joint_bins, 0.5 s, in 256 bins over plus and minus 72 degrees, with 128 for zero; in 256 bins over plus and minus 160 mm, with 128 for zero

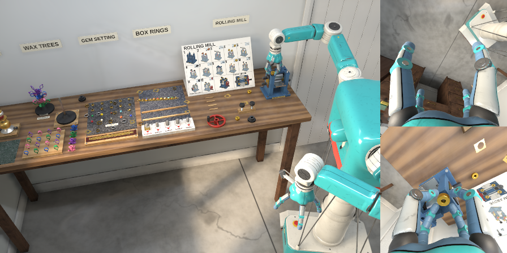R joints 74 103 -68 103 -73 90 -103, 380 -513 174, -2 0 -100, 51 -86 -1, 30, tips 0 -22 123, 22 0 123, 0 22 123, -22 0 123. L joints 124 104 -108 117 -68 92 -57, 347 431 227, 1 0 -100, 0 -100 0, 126, tips 0 73 123, 73 0 123, 0 -73 123, -73 0 123. Torso joints 416. Base. Camera 579 1159 1252, 13 -73 -67, -99 -13 -5

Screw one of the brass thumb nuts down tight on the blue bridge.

131 128 123 128 128 127 26 62 128 128 128 128 128 128 128 128 128 128 128 128 128 128 128 128 128 128 128 255 128 128 128 128 128 128 128 128 128 128 128 128 128 128 128 128
